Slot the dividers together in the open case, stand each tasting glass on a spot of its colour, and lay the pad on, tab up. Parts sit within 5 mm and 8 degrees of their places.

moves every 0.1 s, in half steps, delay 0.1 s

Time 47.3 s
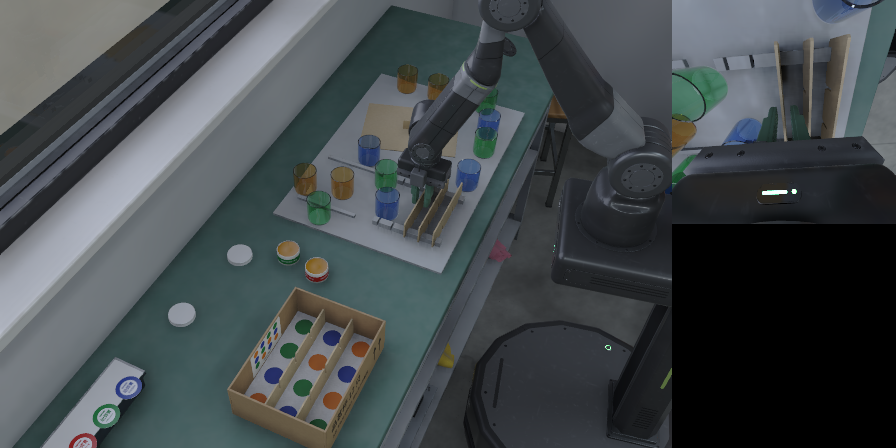C546 R544804555500600500589500455010e570659533

hold
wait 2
R502486499
R502468499
R500440500
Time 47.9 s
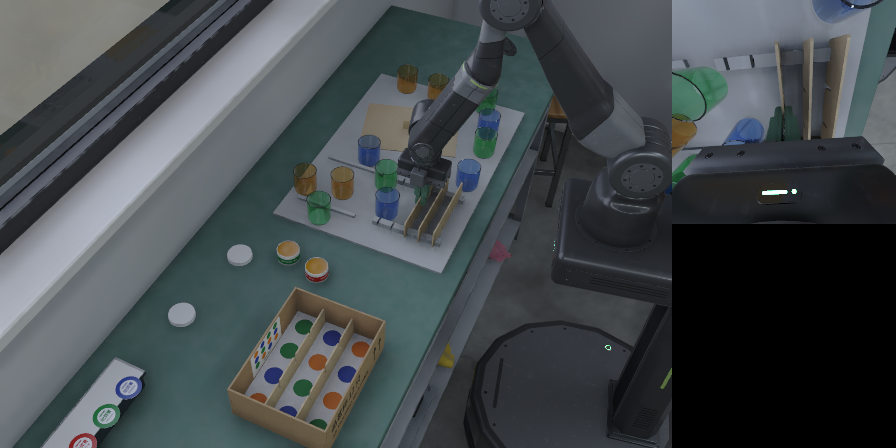C546 R544803555500600500589500455002e571659533

R500418500
R497412493500498500500
R493422481500494500500
R480450461500486500500
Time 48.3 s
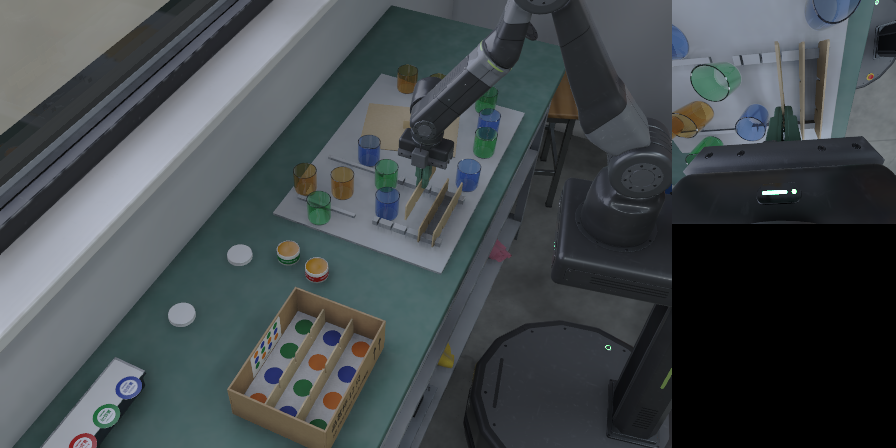C546 R544788555500600500589500455002e583649530

R469476439500478500500
R457492420500472500500
R450498408500466500500
R448500404500464500500
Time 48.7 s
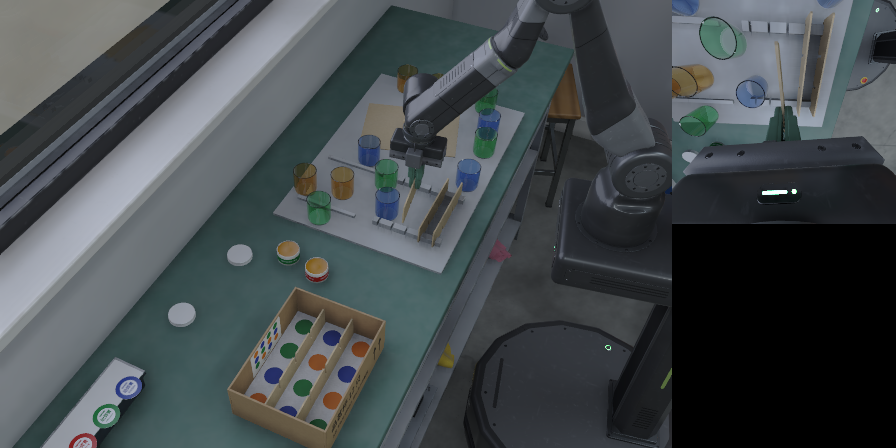C546 R537781543500600500595500469002e586646522

R448498403498464501500
R450498402498464501500
R448500403498464501500
R448500403500466500500
